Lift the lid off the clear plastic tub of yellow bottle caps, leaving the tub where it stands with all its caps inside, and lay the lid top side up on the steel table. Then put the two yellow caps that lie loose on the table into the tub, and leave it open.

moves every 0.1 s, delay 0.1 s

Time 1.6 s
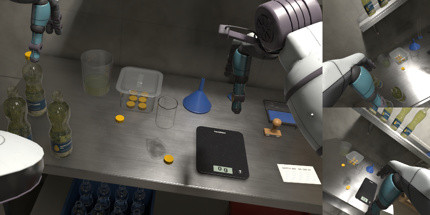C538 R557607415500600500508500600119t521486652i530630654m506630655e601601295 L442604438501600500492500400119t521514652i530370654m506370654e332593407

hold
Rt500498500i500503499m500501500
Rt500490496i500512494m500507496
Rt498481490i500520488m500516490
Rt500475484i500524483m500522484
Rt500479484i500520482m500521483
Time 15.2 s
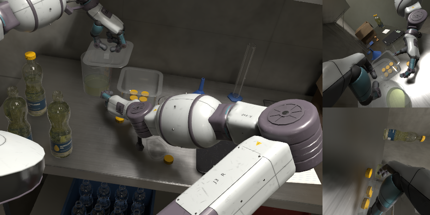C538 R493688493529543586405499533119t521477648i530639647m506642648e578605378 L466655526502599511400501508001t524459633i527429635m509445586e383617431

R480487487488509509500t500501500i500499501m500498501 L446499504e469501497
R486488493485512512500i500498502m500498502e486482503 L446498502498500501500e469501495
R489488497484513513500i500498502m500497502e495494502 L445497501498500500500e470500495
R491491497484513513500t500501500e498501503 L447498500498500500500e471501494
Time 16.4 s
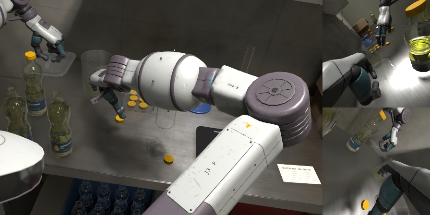C538 R477678484517596523441492580119t522478647i530638649m506639649e569595382 L417681529501600505400500508001t524459633i527429635m509445586e351632429

R489488494487510511500 L500539499500500500500e496518501
R487487492490507508500 L500528500e498514501
R491490495495504505500 L501516500e500508502
R496496497498502502500 L500512499
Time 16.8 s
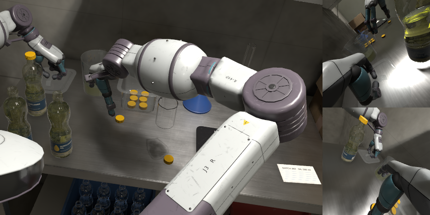C538 R472673481504600505453498588119t522478647i530638649m506639649e568594383 L417697529500600505400500508001t524458633i527429635m509445586e351639430

L500506500
hold
hold
hold
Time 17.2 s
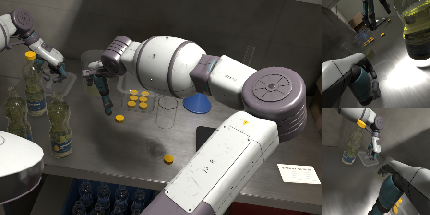C538 R471672480503600504454498589119t522478647i530638649m506639649e568594383 L418698529500600505400500508001t524458632i527429635m509445586e350639430

hold
hold
R506503504500491500500t500502501i500495502m500498502 L500503500t501498500i501502499
R511507507500481500500t500505503i500492504m500494504 Lt500499500i500501500
R514509508499477500500t500508505i500490505m500491505 L501502501t500501500i500499500
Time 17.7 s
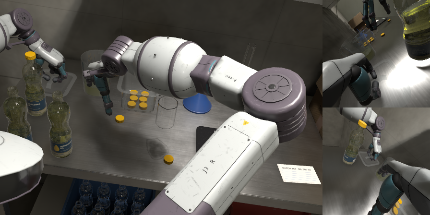C538 R473673480503600504446498584119t521479648i530636650m506638650e571599383 L417698529500600505400500508001t524458632i527428635m509445586e350639430

R512508507498476501500t500510505i500489504m500489503 L500501501
R510506507498476501500t500511503i500489502m500489501 L499500500t500502500i500498500
R510506506499476500500t500511502i500491501m500489501 L499496500t500502500
R510506505499476500500t500508501i500492500m500489501 L500483500t500505500i499495500
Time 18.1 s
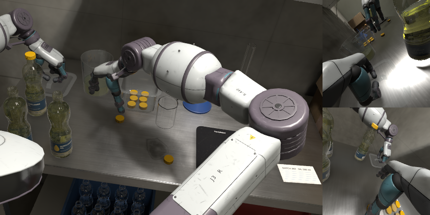C538 R478676483502600503419500559111t522491653i529621655m506624654e575612386 L417698529500600505400500508003t524460632i527427635m509445586e350639430

R510507505499476500500t500508500i500491500m500489500 L500468500t500508501i498489500m500500503
R511507506499476500500t500509500i500490500m500489500 L500456497t500510502i498487500m500501505e501477498
R511507506498476500500t500510500i500490500m500489500 L500452494t500506501i499492500m500501505e500473497
R513509507498480500500t500510500i500490500m500489500 L499448491t500502500m500500504e497471495
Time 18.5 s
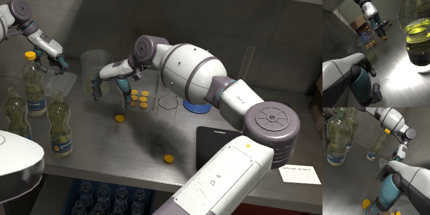C538 R483679485501600502404500526087t522502654i529610655m506610655e574623392 L417683528500600505400500508018t524469634i525415635m509446589e350630428

R515511508499485500500t500511500i500490500m500489500 L499451488
R510507505499492500500t500510500i500490500m500489500 L499455488
Rt500509500i500490500m500489500 L500463489
Rt500509500i500495500m500495500 L500478493
